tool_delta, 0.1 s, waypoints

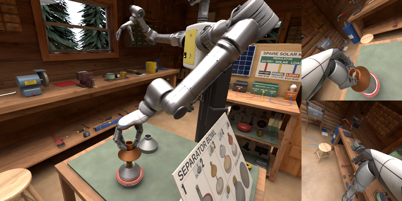R -209 -45 1362, -1 100 0, -99 -1 -12, 104, tips 9 -10 133, 25 112 135, 7 113 135, -11 113 131. L -73 347 495, 0 100 0, 100 0 8, 23, tips 15 -31 134, 25 -70 135, 7 -70 135, -11 -65 131. Base. Camera 525, 1 33 94, 100 -2 0

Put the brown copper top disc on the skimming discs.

R500501500501500500500 L500500540500499500485t501480494i498513496m500505498 B501500499
